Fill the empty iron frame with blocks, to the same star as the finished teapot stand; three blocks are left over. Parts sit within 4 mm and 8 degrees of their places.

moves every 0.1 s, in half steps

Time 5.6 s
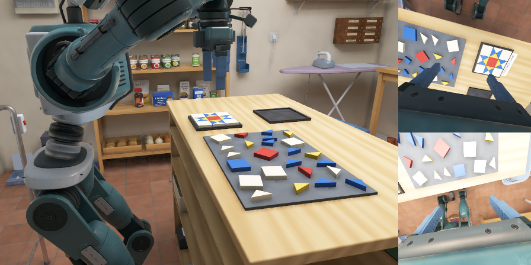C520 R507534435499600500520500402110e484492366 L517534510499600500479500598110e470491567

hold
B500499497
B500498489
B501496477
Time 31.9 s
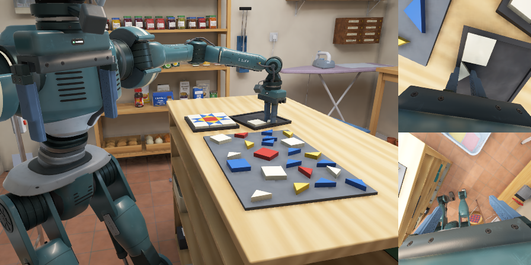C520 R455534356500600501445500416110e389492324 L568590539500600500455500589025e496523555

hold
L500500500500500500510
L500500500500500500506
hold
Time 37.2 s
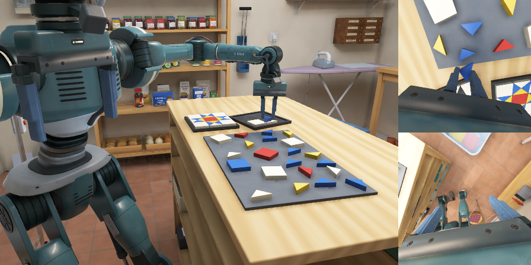C520 R455534356500600501445500416110e389492324 L560579515500600500402500521025e495522556

L511510592502430500500
L512512590500432500500
L511516578500442500500
L509518561500454500500e490508503
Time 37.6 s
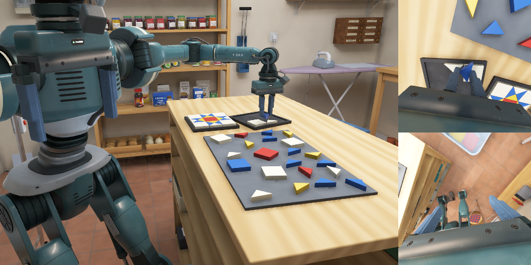C520 R455534356500600501445500416110e389492324 L562581534499600500404499471025e491523558

L506516537502472498500e494508501
L504510519502486498500e496506502
hold
L500502500
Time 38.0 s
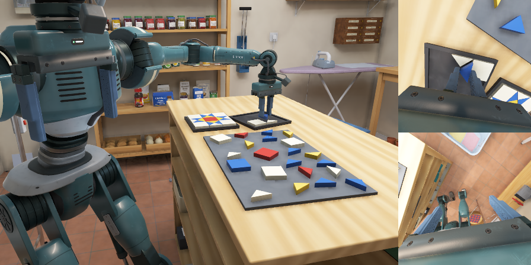C520 R455534356500600501445500416110e389492324 L564584541500600501411500454025e490525559

hold
hold
hold
L500506502
L500512502
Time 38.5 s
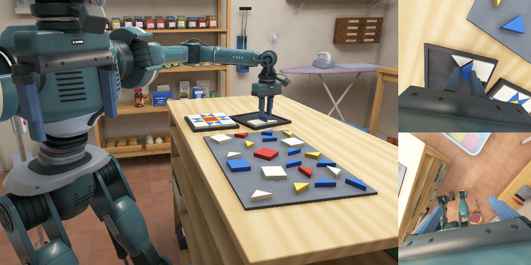C520 R455534356500600501445500416110e389492324 L564584541500600501411500455025e490525559

L500520502
L500522500
L498516496
L499506494
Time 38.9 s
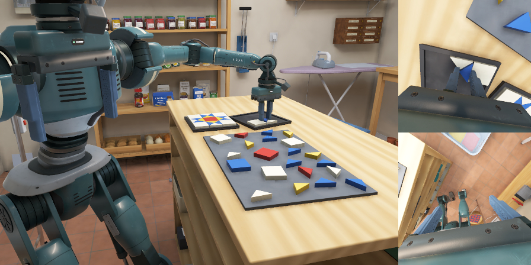C520 R455534356500600501445500416110e389492324 L563588540500600501411500455025e491524559

hold
hold
hold
L500500500500500500510
L500500500500500500506
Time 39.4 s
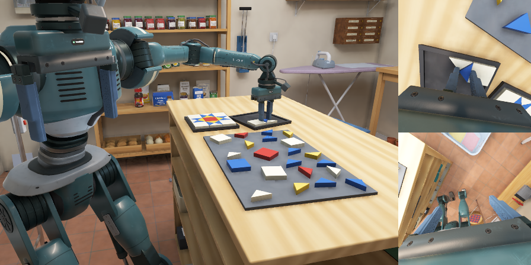C520 R455534356500600501445500416110e389492324 L563588540500600501411500455030e491524559

hold
hold
L500494500
L500484500
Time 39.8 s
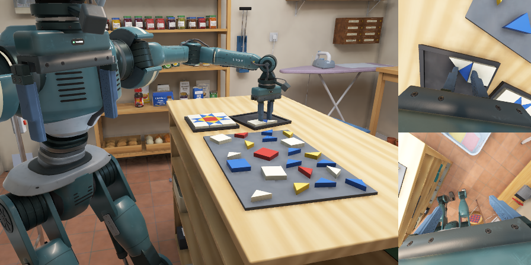C520 R455534356500600501445500416110e389492324 L563588540500600501411500455031e491524559

L501472492500500500530
L505464478
L510462451500502500500
L514466419500504500500
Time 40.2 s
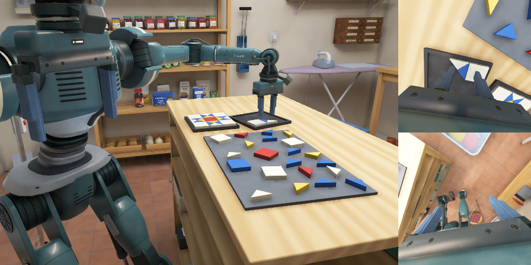C520 R455534357500600501445500416110e389492324 L564581535500600500411500455049e492524558

L516474395
L517482387500504500500
L519490387498504500500
L519496387498504500500e557476446
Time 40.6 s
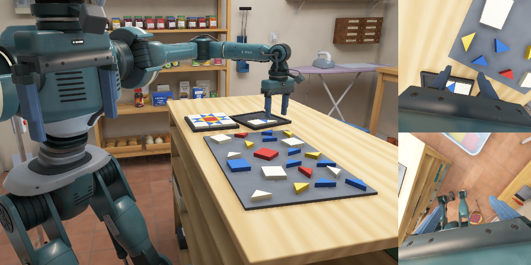C520 R455534356500600501445500416110e389492324 L568577513500600500409500458061e502520550

L519504387500504500500e557472440
L519508387500506500500e556478436
L516514399
L512520417498504500500
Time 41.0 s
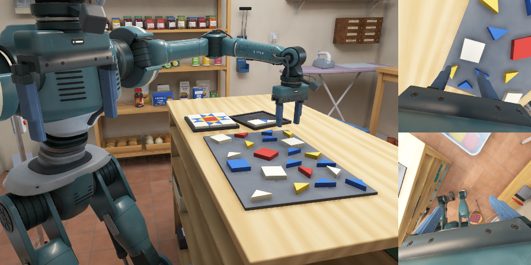C520 R455534356500600500445500416110e389491324 L572579490500600501408500461061e514516537

L509522445
L505518472
L503510490
L500504498
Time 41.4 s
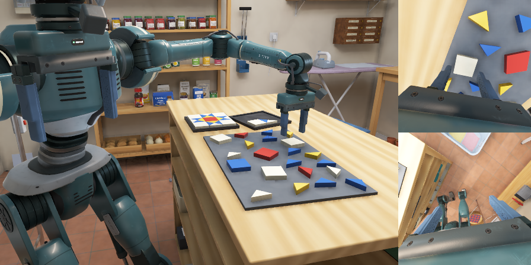C520 R455534356500600501445500416110e389492324 L573582482500600500408500462061e518516532

hold
hold
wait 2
L500518498
L500534496500502500500
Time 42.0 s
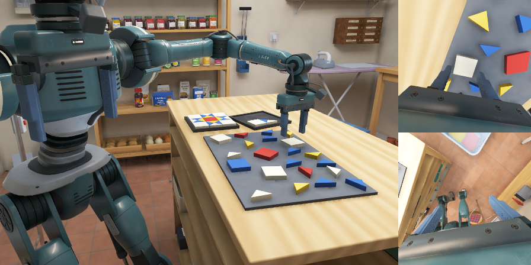C520 R455534356500600501445500416110e389492324 L573583482500600500408500462061e518517532

L502538496
L502526498
L500514500500500500500
hold
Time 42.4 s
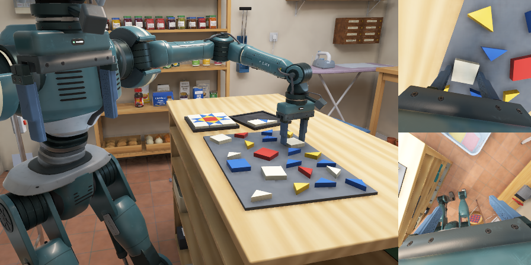C520 R455534356500600501445500416110e389492324 L573589481500600500407500462061e518518531

hold
L500500500500500500484
hold
hold
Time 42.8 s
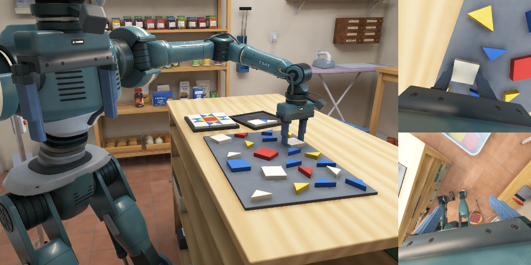C520 R455534356500600501445500416110e389492324 L573590481500600500407500462053e518518531

hold
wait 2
L500488500
L500476504
L501464522
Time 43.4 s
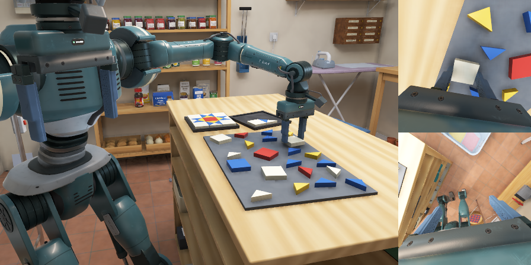C520 R455534356500600501445500416110e389492324 L573588481500600500407500462052e518518531

L505460547500498500500
L507466581500496500500
L507476610500496500500
L510486624500496500500
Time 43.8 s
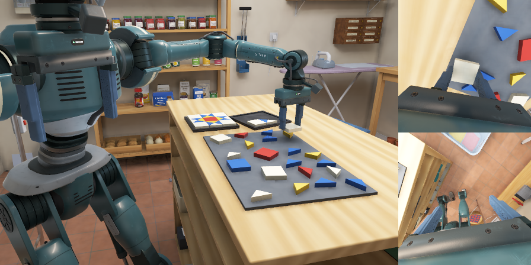C520 R455534356500600501445500416110e389492324 L574580497500600500408500461052e512518540

L510492624500496500500
L510500624502496500500
L509504626502494500500
L509508626
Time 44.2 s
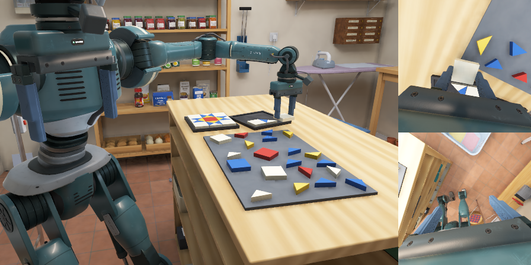C520 R455534356500600501445500416110e389492324 L576580523500600500410500457052e505520548

L508512620500496500500
L506518603500496500500
L507518581
L505516547502498498500
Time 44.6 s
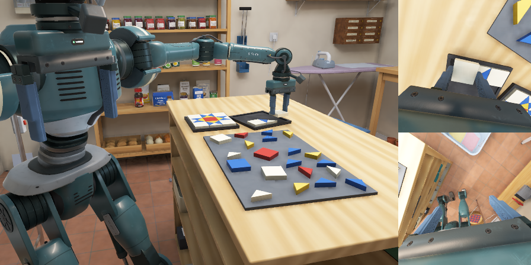C520 R455534357500600501445500416110e389492324 L578583545499600499411499455052e503521550

L504512521
L501506506
L500502502
hold
hold
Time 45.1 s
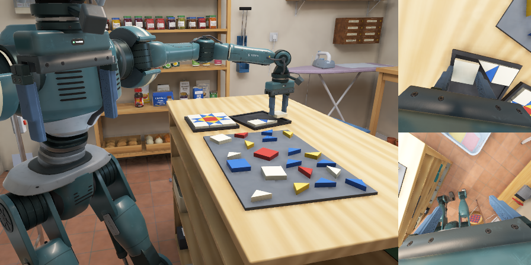C520 R455534356500600501445500416110e389492324 L578585548500600500411500455052e503521550

hold
L500506498
L500512498500500502500
L500520500
L500526500
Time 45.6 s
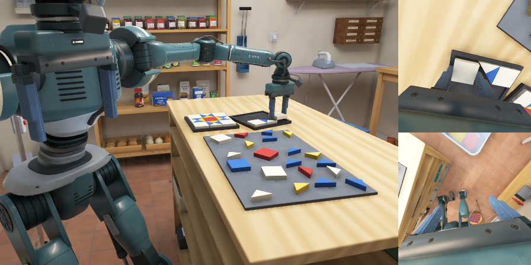C520 R455534356500600501445500416110e389492324 L578587548499600500411499455052e504521549

L498520500
L500508500
L504502498
L506502499
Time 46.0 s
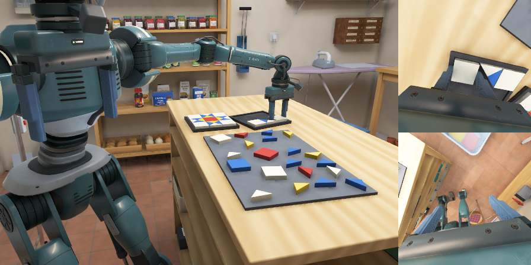C520 R455534356500600501445500416110e389492324 L578590548499600500411499455052e504522549

hold
hold
hold
L500500498500500500510
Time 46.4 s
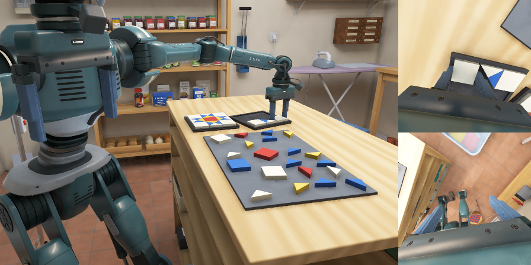C520 R455534356500600501445500416110e389492324 L579590548499600500411499455053e505522548

L500500498500500500506
hold
hold
L500490500
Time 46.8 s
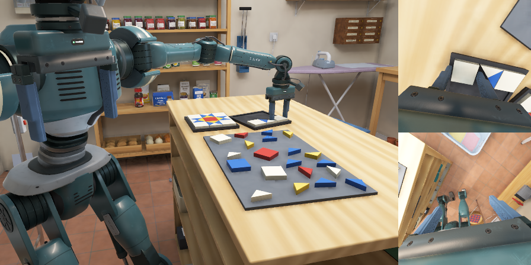C520 R455534356500600501445500416110e389492324 L579590548499600500411499455058e505522548

L500476500
L501464490500502500476
L501462472
L505466440500506500500
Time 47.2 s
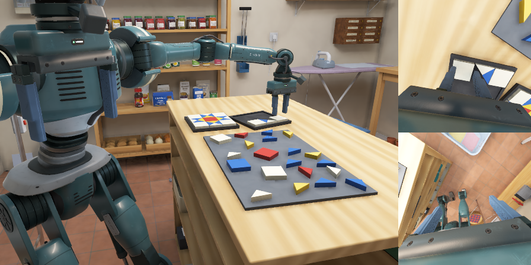C520 R455534356500600501445500416110e389492324 L579582544500600500410500456036e504521549

L507472406500508500500
L508478384500510500500
L507484376500512500500
L507488376500512500500
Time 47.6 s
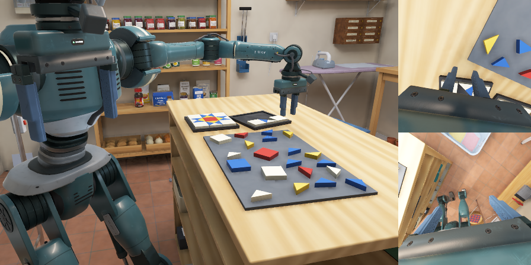C520 R455534356500600501445500416110e389492324 L580578520500600500407500463034e508520545

L507492376500512500500
L509494376500512500500e541488446
L509496374498512500500e541486440
L509496374498512500500e540488434
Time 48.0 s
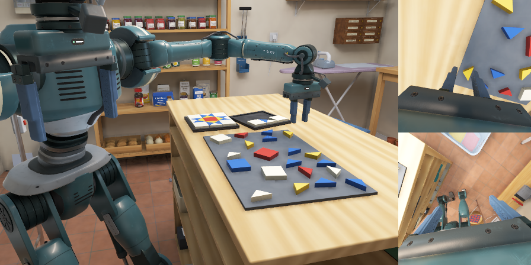C520 R455534356500600500445500416110e389491324 L582577493500600500404500471034e516517534

L507498376500512500500e539492428
L509498376500512500500
L507502374498512500500
L507504374498510500500
